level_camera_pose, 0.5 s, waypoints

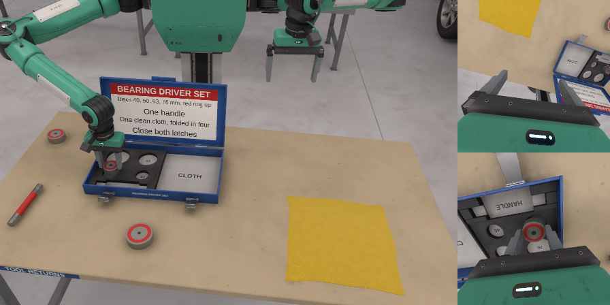R -355 823 898, 0 100 1, -100 0 7, 48. L 181 481 884, 0 100 0, -100 0 -4, 110. Base. Camera 876, 2 65 76, 100 -3 0
R411706474500600501400500507048 L545620471500600500400500496110 B500500500

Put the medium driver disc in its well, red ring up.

R410708474500600501400500507035
